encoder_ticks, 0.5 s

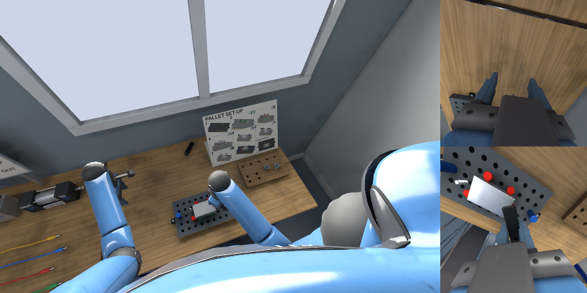R joints -28 -10 119 0 -109 -16, 333 -84 131, 0 -1 -100, 69 -72 0, 25. L joints 15 11 94 0 -105 78, 486 325 122, 0 0 -100, 100 5 0, 66. Torso joints 845. Base. Camera 100 -20 901, 55 -16 -82, -27 -96 0
1732,1934,3403,2044,807,1864,25,2220,2172,3116,2047,855,2935,66,845,0,0,2048

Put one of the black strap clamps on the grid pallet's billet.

1556,2075,3261,2049,810,1612,0,2220,2171,3116,2048,855,2935,66,845,0,0,2048
